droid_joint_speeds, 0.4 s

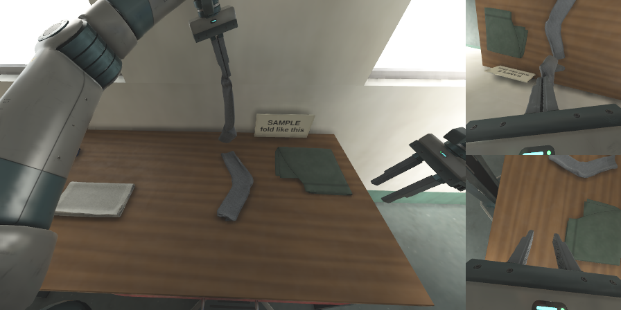R joints 94 89 -90 120 -67 80 -60, 420 -417 1020, 0 42 -91, 100 0 0, 46. L joints 103 12 -74 54 -83 99 -116, 754 46 1212, 7 -23 -97, -30 92 -24, 2. Torso joints 719. Base. Head 2 46. Camera 136 0 1445, 69 3 -72, 4 -100 0

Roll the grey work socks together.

[0.00, 0.00, 0.00, 0.00, 0.00, 0.00, 0.00, 0.64, 0.00, -0.03, -0.01, -0.06, -0.01, 0.02, -0.09, 1.00, 0.000, 0.000, 0.000, 0.000, 0.00, 0.00]
